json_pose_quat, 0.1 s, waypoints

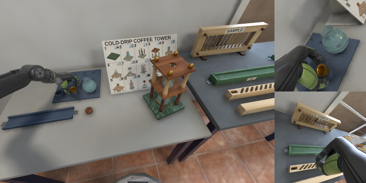R 522 -480 1094, -1 0 -100, 94 -35 -1, 0, tips 14 41 123, 18 52 126, 7 44 68, -10 41 61, -22 40 55. L 577 379 773, 0 0 -100, -92 38 0, 45, tips 14 -17 124, 24 -76 125, 6 -77 125, -10 -41 66, -21 -39 60. Base. Camera 100 2 1304, 66 1 -75, 2 -100 0
{"right": {"position": [0.522, -0.480, 1.094], "rotation": [0.002, -0.820, -0.572, 0.005], "gripper": 0.000, "thumb": [0.014, 0.041, 0.123], "index": [0.018, 0.052, 0.126], "middle": [0.007, 0.044, 0.068], "ring": [-0.010, 0.041, 0.061], "little": [-0.022, 0.040, 0.055]}, "left": {"position": [0.577, 0.379, 0.773], "rotation": [0.000, -0.556, 0.831, -0.003], "gripper": 0.045, "thumb": [0.014, -0.017, 0.124], "index": [0.024, -0.076, 0.125], "middle": [0.006, -0.077, 0.125], "ring": [-0.010, -0.041, 0.066], "little": [-0.021, -0.039, 0.060]}, "base": [0.000, 0.000, 0.000]}

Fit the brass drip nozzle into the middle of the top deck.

{"right": {"position": [0.521, -0.481, 1.094], "rotation": [0.003, -0.820, -0.572, 0.004], "thumb": [0.015, 0.045, 0.123], "index": [0.018, 0.048, 0.124], "middle": [0.007, 0.044, 0.069], "ring": [-0.010, 0.041, 0.062], "little": [-0.021, 0.039, 0.056]}, "left": {"position": [0.577, 0.380, 0.771], "gripper": 0.046, "thumb": [0.015, -0.017, 0.124], "index": [0.024, -0.077, 0.125], "middle": [0.006, -0.078, 0.125], "ring": [-0.010, -0.041, 0.065], "little": [-0.021, -0.039, 0.058]}, "base": [-0.001, 0.000, 0.000]}
